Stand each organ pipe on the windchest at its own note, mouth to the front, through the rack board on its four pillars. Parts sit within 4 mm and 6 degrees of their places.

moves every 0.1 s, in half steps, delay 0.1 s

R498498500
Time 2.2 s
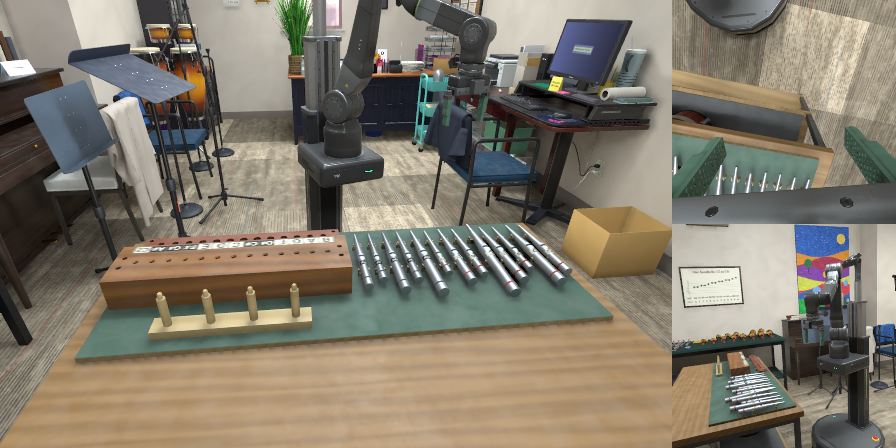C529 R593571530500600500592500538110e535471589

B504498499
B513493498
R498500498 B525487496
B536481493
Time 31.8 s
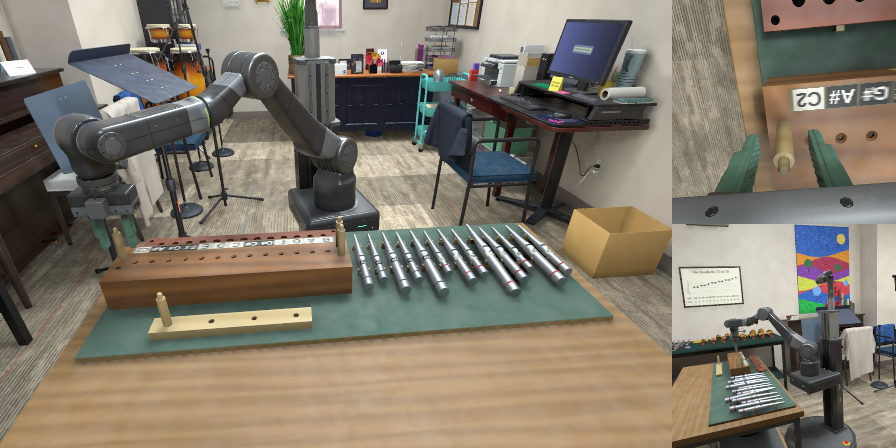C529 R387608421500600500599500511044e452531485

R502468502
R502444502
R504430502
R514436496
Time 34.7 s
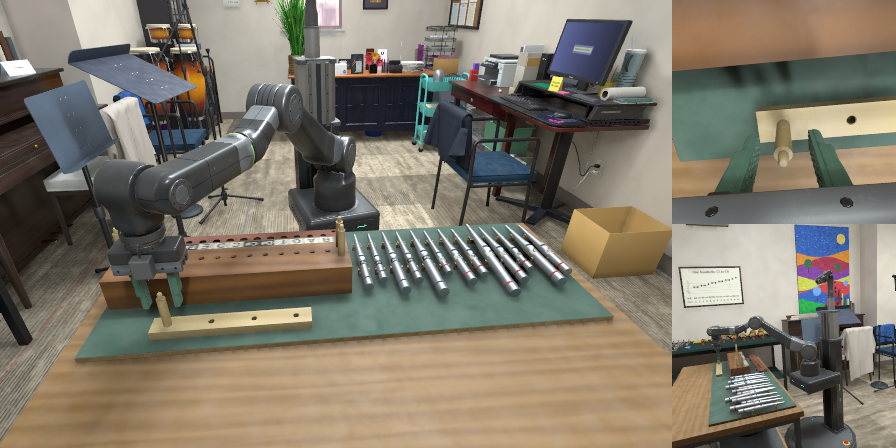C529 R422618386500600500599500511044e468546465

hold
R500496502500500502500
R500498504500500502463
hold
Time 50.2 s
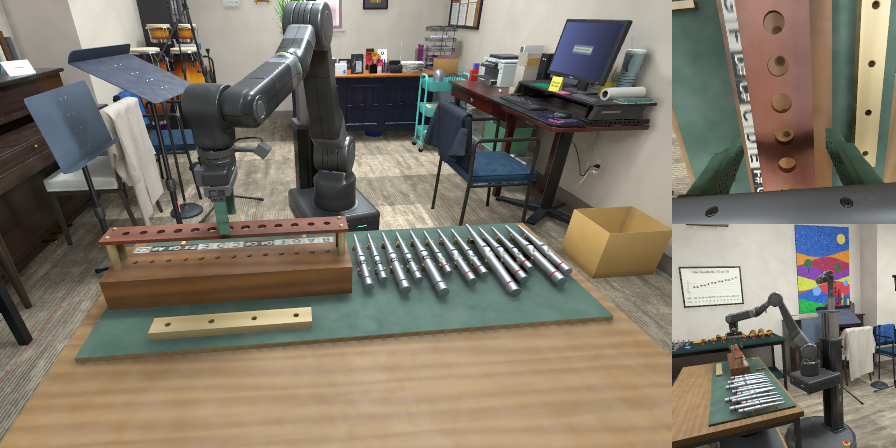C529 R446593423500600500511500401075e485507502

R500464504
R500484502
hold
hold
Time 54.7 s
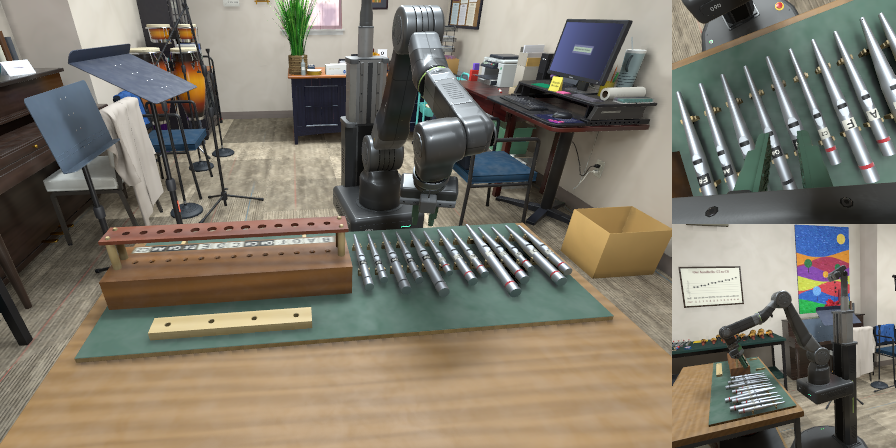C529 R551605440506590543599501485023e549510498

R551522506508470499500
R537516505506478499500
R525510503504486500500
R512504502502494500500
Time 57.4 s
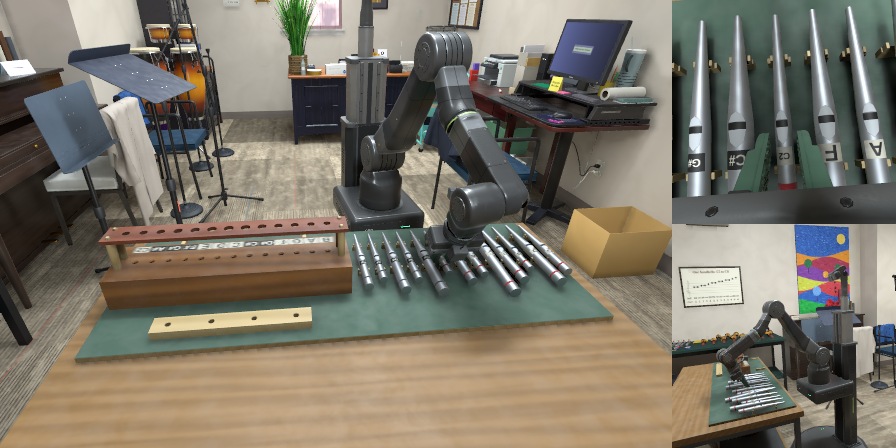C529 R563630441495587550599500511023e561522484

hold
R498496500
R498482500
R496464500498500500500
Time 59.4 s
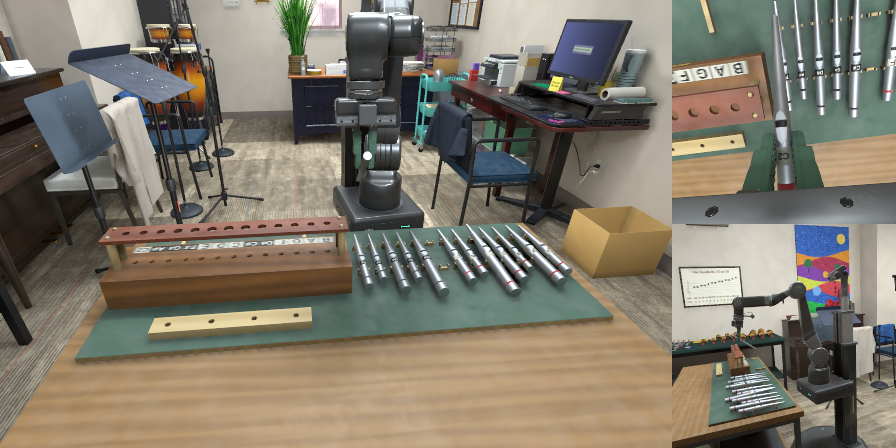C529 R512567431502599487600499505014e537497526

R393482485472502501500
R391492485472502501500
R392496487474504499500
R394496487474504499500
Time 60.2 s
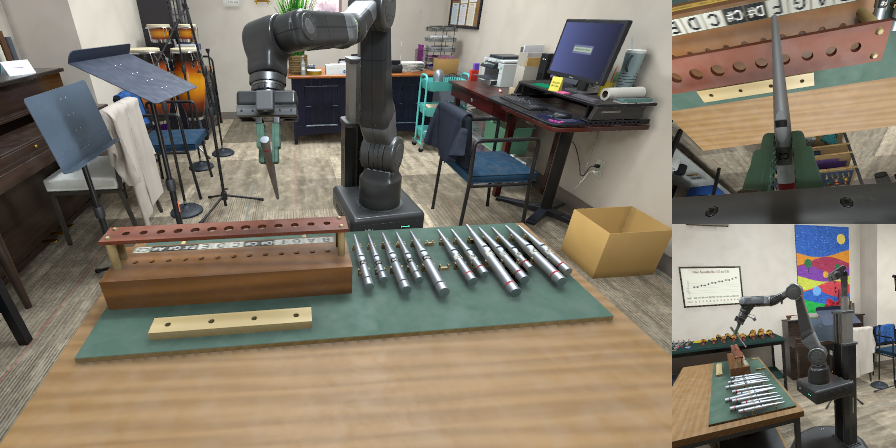C529 R466563424501586449600500502014e524498527

R392494487474504501500
R394494487472502501500
R394494489472502499500
R392494489474504499500
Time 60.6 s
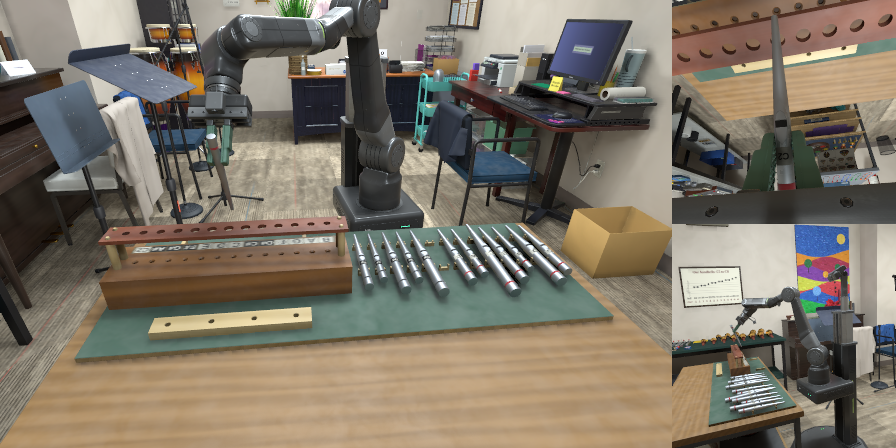C529 R443563421500575434600500500014e513501522

R392494489474504501500
R394494489472502501500
R394492489472502501500
R396494491474502501500
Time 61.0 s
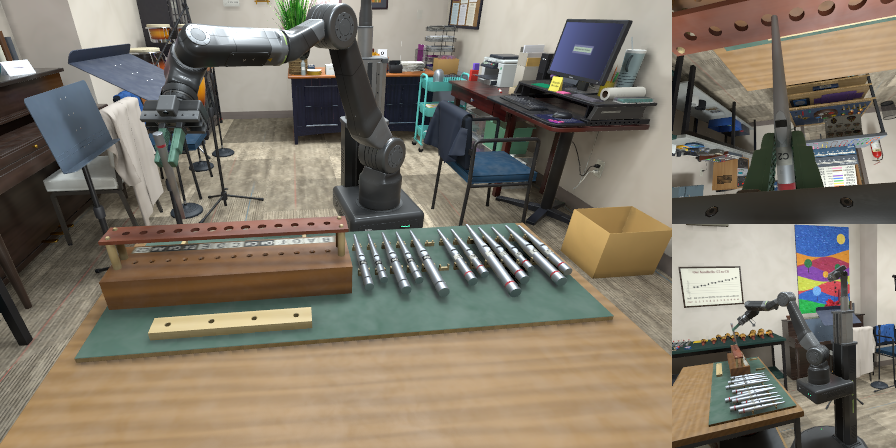C529 R419562419499561420600500498014e499508518

R408500491482502500500
R421504494488502501500
R441506493
R459506497
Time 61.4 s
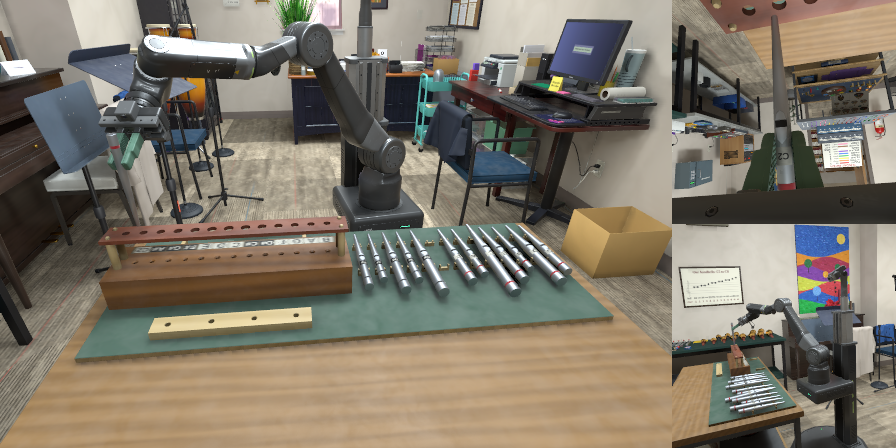C529 R400562417498551414600500497014e484517514

R482502498
R494500501
hold
R502498502498500500500
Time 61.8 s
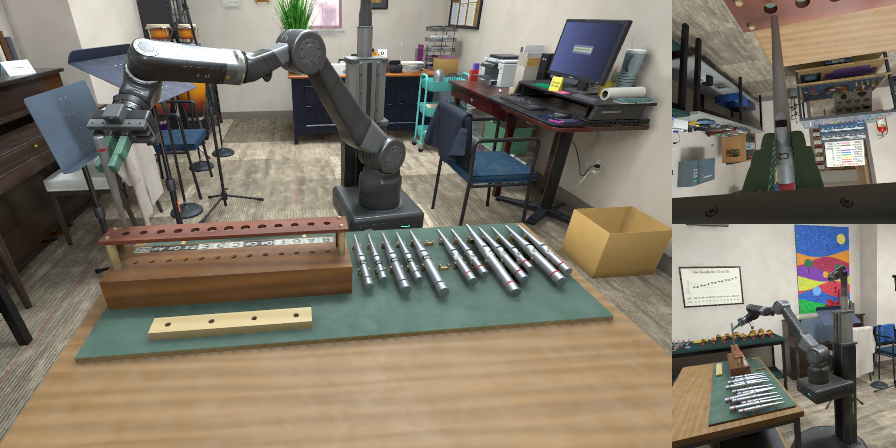C529 R396563416497551414600500497014e479521512

hold
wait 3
R504498501
hold
R504498501
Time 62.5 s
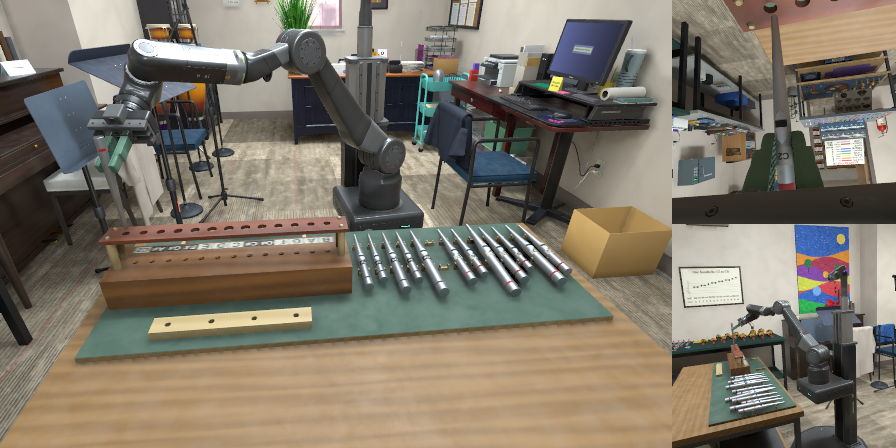C529 R396563416497550413600500497014e479521513

hold
hold
R498508502
R494520503500502500500
R496536500
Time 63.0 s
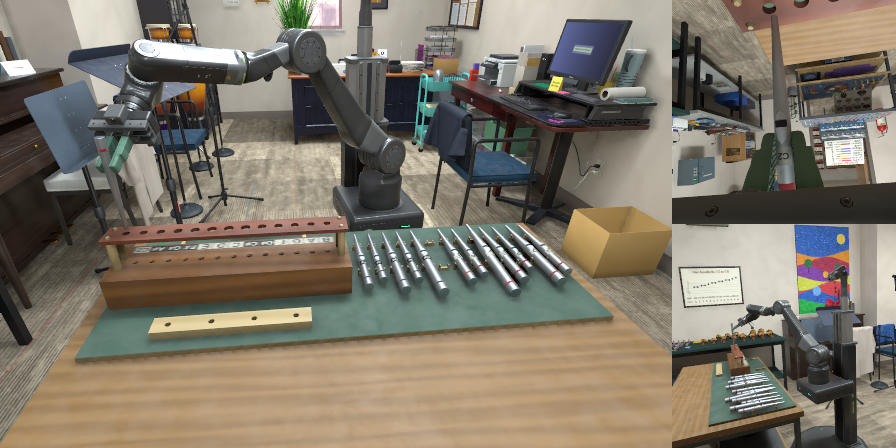C529 R396564416497550413600500497014e479521513

R500546502
R500550502
R500546502
R502542502
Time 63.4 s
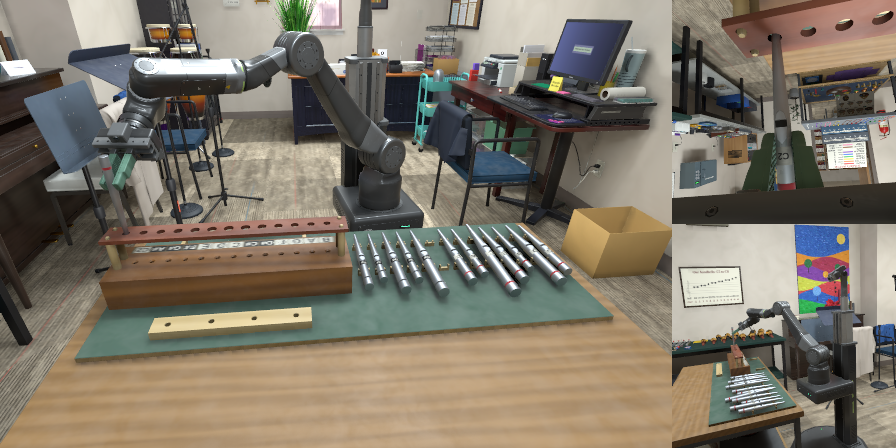C529 R395573416497550413600500496014e478523512

R502538502
R502530502
R502522502
R502516502
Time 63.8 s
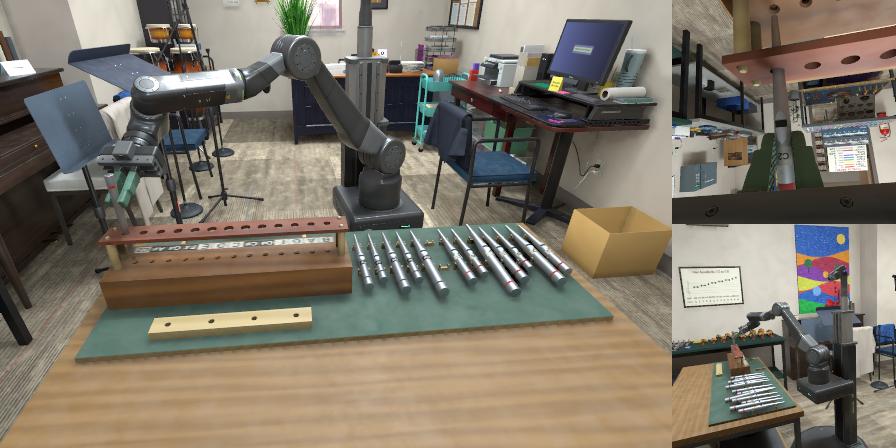C529 R395582416497550413600500496014e476524511

R502514502
R502508502
hold
hold
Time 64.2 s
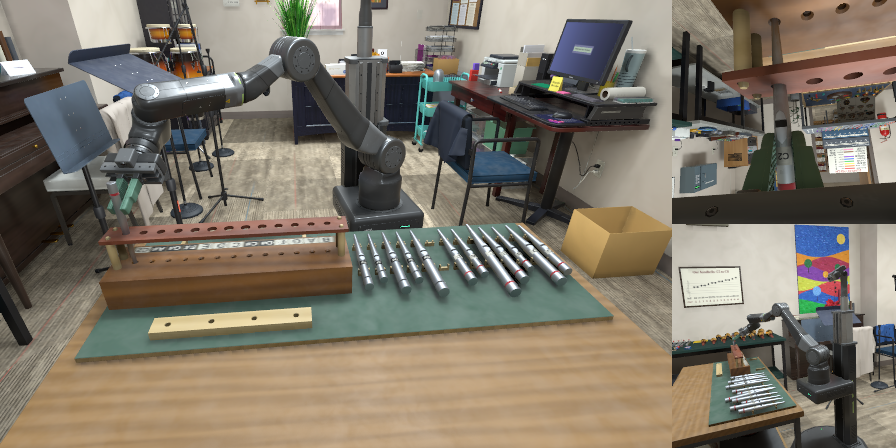C529 R395585416497550413600500496014e476525511

R500500502500500500510
R502500502500500500508
hold
hold
R501494510
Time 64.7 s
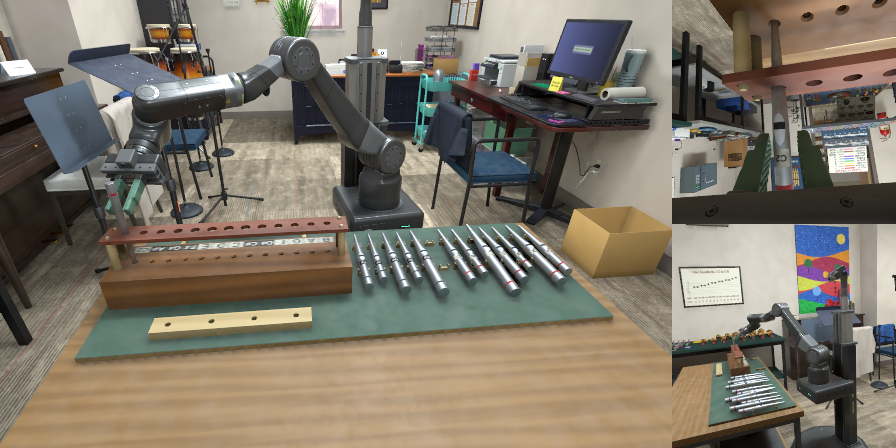C529 R395585416497550413600500496024e475525511

R501492524
R505490542
R509488555502500500500
R521490552506498499500
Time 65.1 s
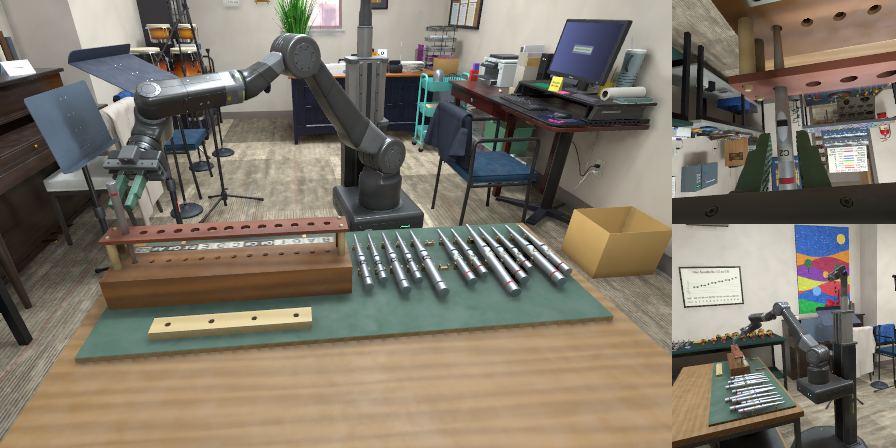C529 R395584421496550413600500496022e476523513

R539496535512498501500
R564504516518498500528
R586506507526498499500
R598508508532498500500
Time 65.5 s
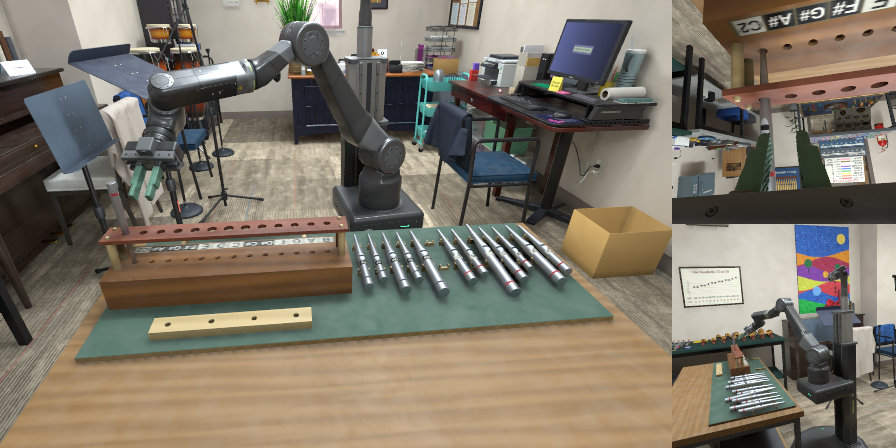C529 R403584429497556417600500497022e483516518

R606508507534498500500
R610510507534496500500
R610510509534496500500
R608508511534496500500
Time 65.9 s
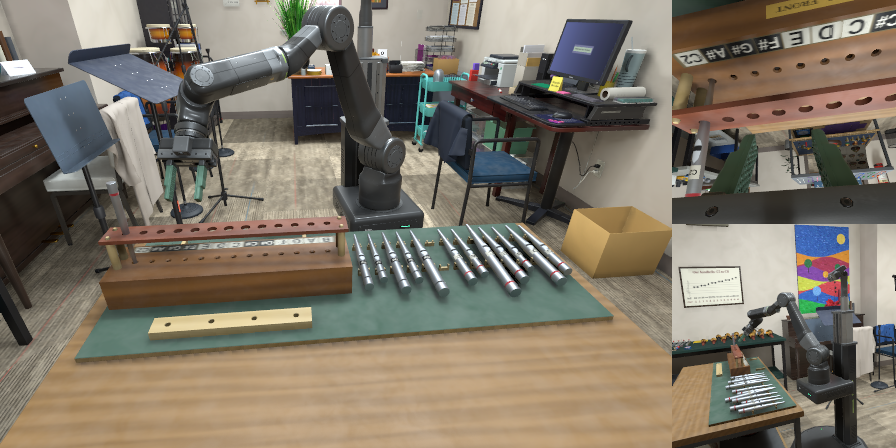C529 R425586430499574433600500499050e498508518

R608506511534498500500
R608508509534498500500
R610508508534496500500
R608506511534496500500
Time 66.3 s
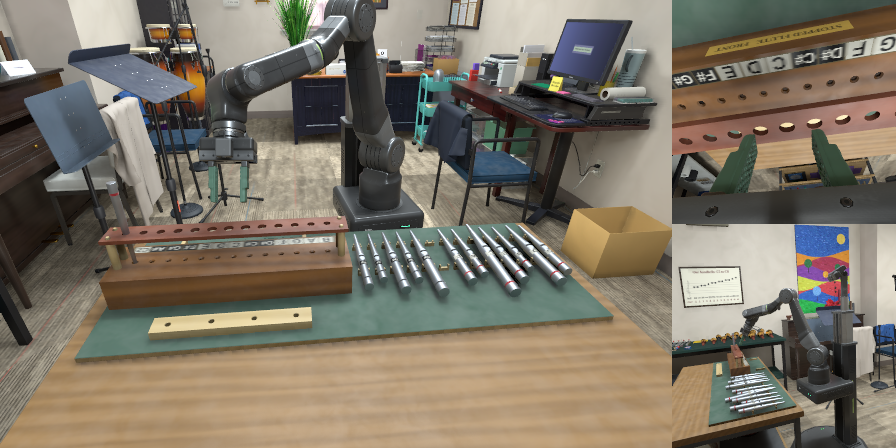C529 R448588432500589454600501501050e512503519

R608506511532496500500
R608506511532496500500
R608504511534498502500
R608504513534498502500
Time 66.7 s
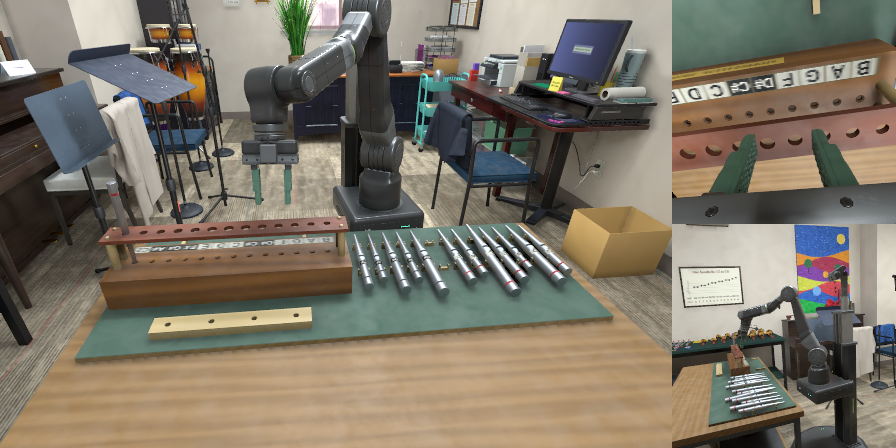C529 R470589434500597476600500504050e522500519

R608504511532496500500
R608504511532496500500
R606504511534496502500
R606506511534498502500
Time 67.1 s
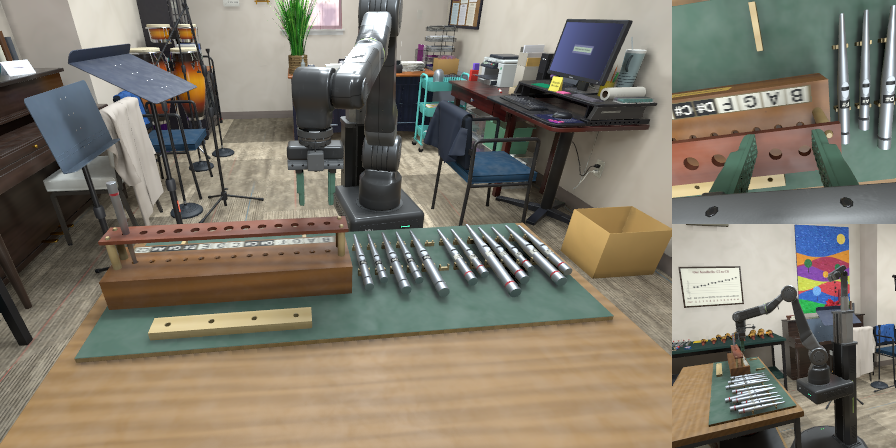C529 R493590436499600501600501506050e529501515

R604514509536498500500
R596530506536496500500
R581550502536496502500
R561564501534498502500
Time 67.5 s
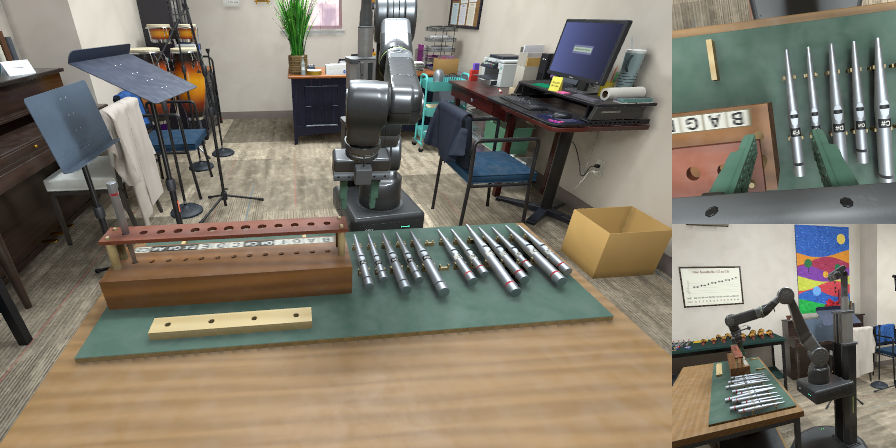C529 R515594438497596527600501508050e537504506

R542566497528498501500
R526556497520498501475
R516540500514498500500
R508522501508500499500
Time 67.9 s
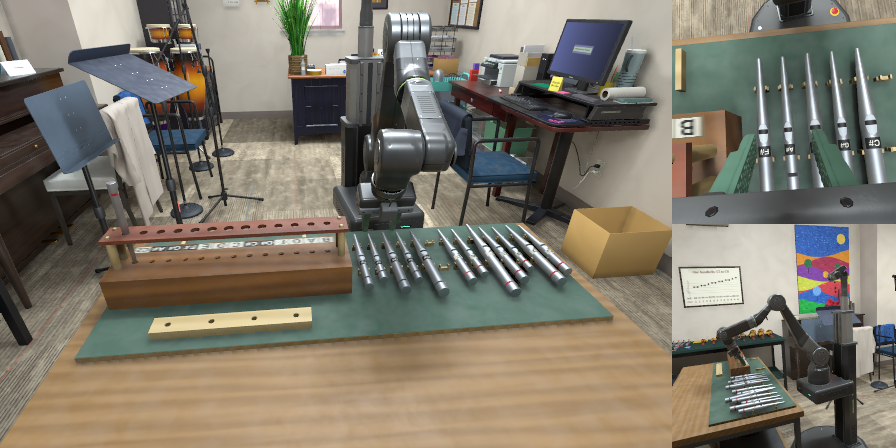C529 R525607437495588547599501510050e541513492

R502508502
R500500502500500500500
hold
hold
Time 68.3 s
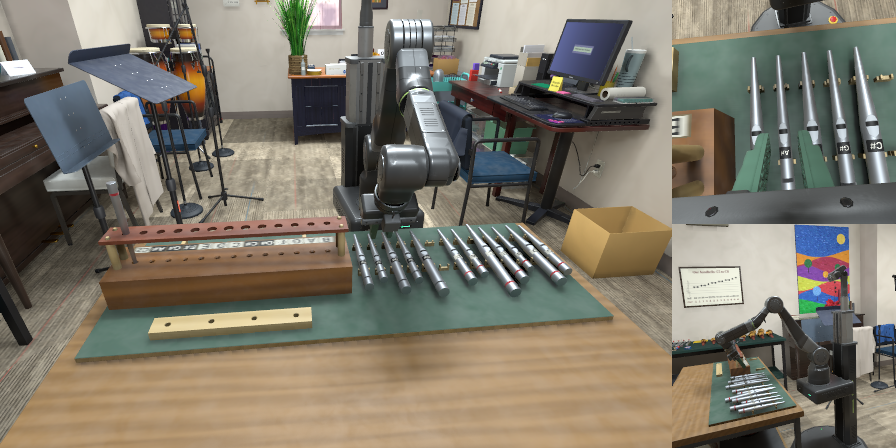C529 R526610437495587550599500510025e542516489

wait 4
R498500502
hold
hold
hold
R500512502
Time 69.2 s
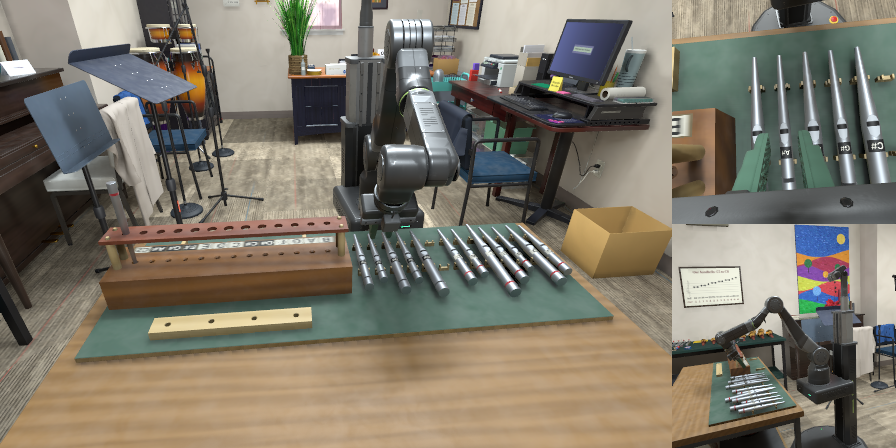C529 R526610437495587550599500510025e542516488

R500530502
R500550502
R500562502
R498562502
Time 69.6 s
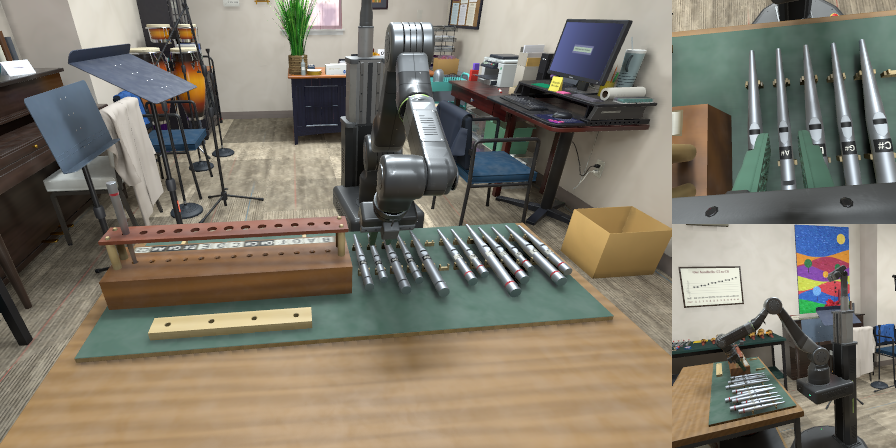C529 R526616437495587550599500510025e542518486

R498552500
R500540502
R502530502
R502518502
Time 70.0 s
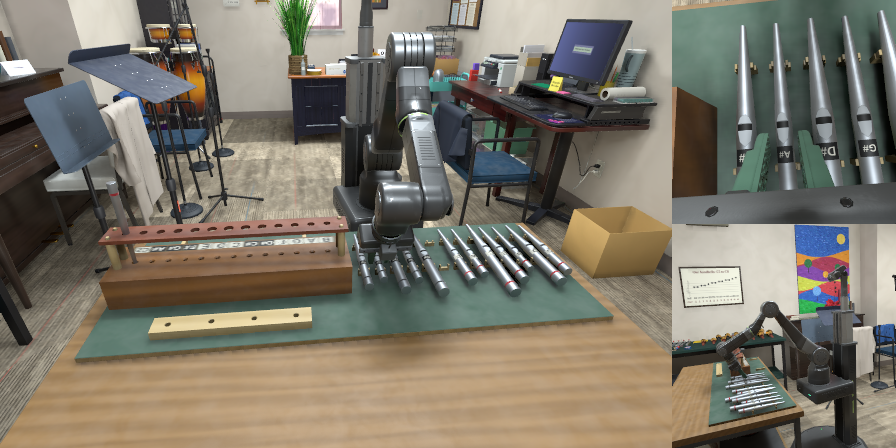C529 R525628437495586550599500510025e542522481

hold
R500498502
R500498502500500500483
R500498502
hold
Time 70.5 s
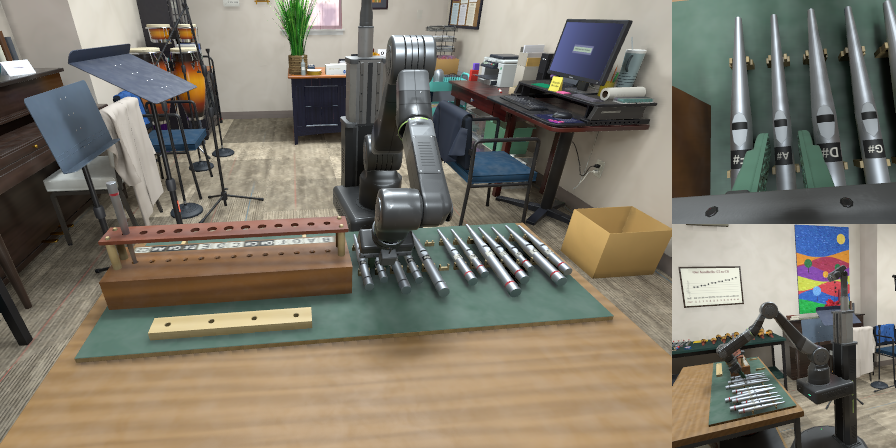C529 R526630437495586550599500510025e542523480

hold
hold
hold
R500496502
R500482502
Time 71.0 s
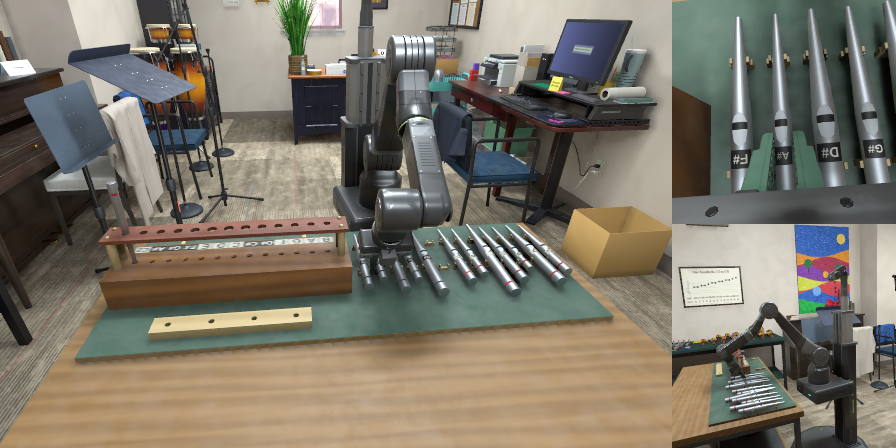C529 R526630437495586550599500510015e542523480

R498464500498500500500
R496442500492500499500
R494424499488502498500
R490408497480502498500
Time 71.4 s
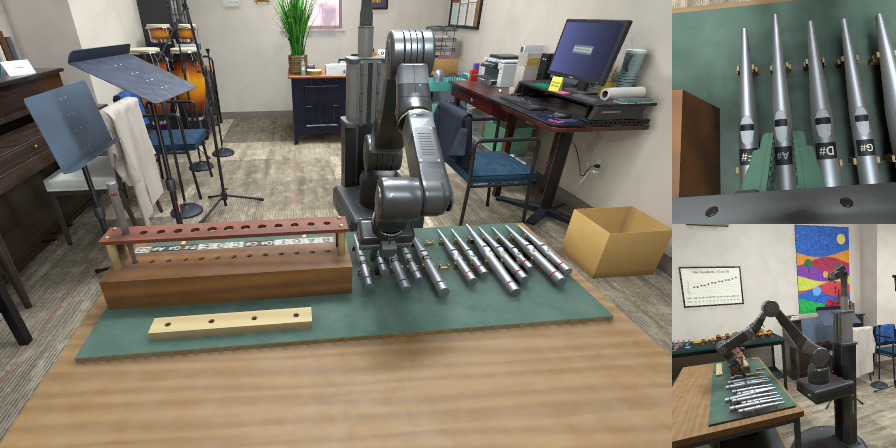C529 R525624436495588548599500510015e542519484

R485400494474502499500
R483396494471502498500
R483396492471502498500
R483394492471502498500
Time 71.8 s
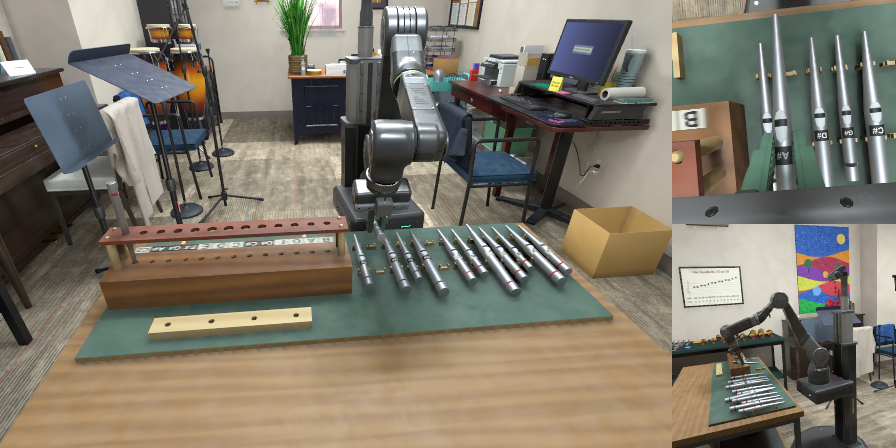C529 R522603435497595532600500509015e539508499

R483394492469502498500
R479394493469502498500
R473398491469502498500
R454410490466504498500
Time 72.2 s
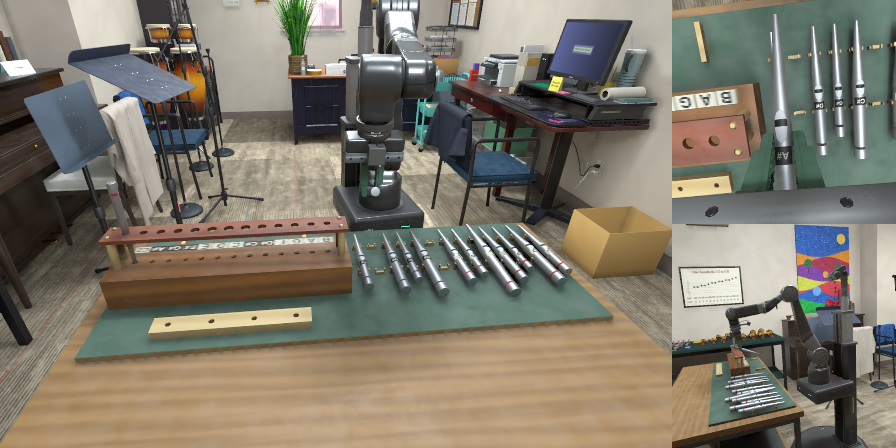C529 R518581433499599510600500507015e538500515

R434426488464504498500
R414450487466502498500
R401474484468502498500
R395490485468504498500
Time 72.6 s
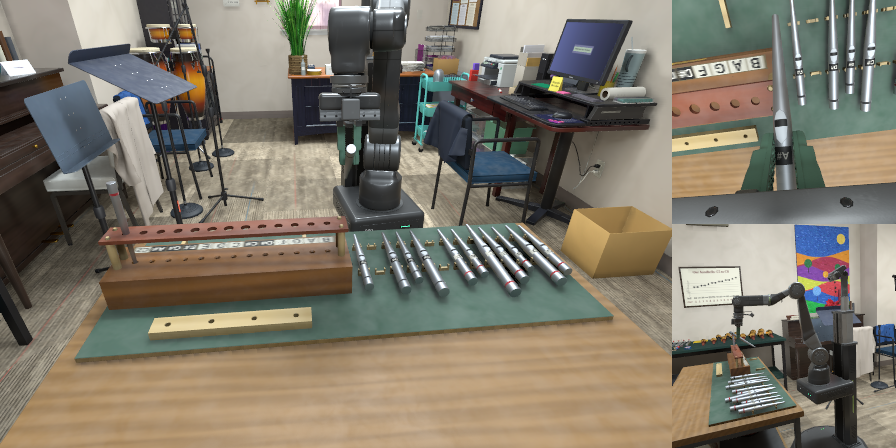C529 R505565430501599485600500505015e534497526

R394494487468504500500
R394496487470502502500
R394498487470502502500
R394498487470502500500
